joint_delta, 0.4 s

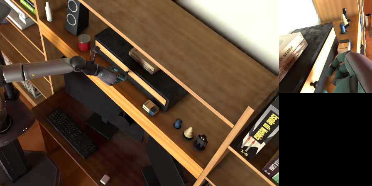R joints -46 16 12 70 -20 33 86, 428 546 1599, 0 82 -57, 100 0 0, 16, tips 17 25 107, 17 68 108, 6 44 74, -10 40 66, -22 39 60. Torso joints 928. Camera 1120 -204 2909, -34 46 -82, 70 71 10

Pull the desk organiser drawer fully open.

R450560472459448490558496t500500500i500497500m501500500r500500499l501500500
